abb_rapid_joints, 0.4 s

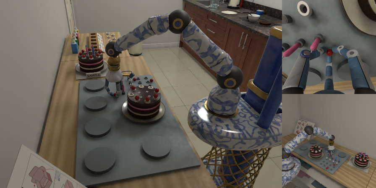R joints 29 43 7 80 -5 57 -67, 557 -228 28, 0 1 -100, 70 72 1, 17, tips 0 -15 147, 15 9 147, -15 9 147. Torso joints 494. Base. Camera 631 716 645, -19 -82 -55, -98 21 2
MoveAbsJ [29.1,43.1,6.7,80.2,-5.0,57.1,-67.4], vmax, fine, tool0;
g_MoveTo 17.3;
Set_thumb [0.0,-15.0,146.8];
Set_index [15.4,9.4,146.6];
Set_middle [-14.5,8.6,146.7];
Set_torso [493.9];
Set_base [0.0,0.0,0.0];

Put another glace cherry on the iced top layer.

MoveAbsJ [28.9,41.1,6.7,80.0,-4.7,59.3,-66.7], vmax, fine, tool0;
g_MoveTo 0.7;
Set_thumb [0.0,-10.0,143.7];
Set_index [8.1,4.6,142.5];
Set_middle [-6.8,3.8,142.6];
Set_base [0.0,0.2,0.0];
